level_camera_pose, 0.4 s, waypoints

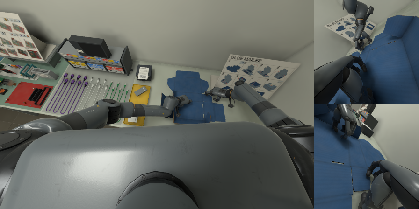R 429 766 363, -8 99 6, -75 -10 65, 29, tips 17 15 108, 27 77 109, 6 44 75, -13 40 67. L 203 761 295, 13 99 7, -86 15 -49, 29, tips 17 -15 108, 27 -77 109, 6 -44 75, -13 -40 66. Base. Head -3 69. Camera 1568, 0 93 37, 100 0 0
R607691341492599506425490565029t500500500i500500500m500500500r500500500 L551690324513599507414515451029t500500500i500500500m500500500r500500500 B500500500 E500500

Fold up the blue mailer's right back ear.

R606692341492599506425490565029i500500499 L550693324516598509415518450036t503509499i501500500
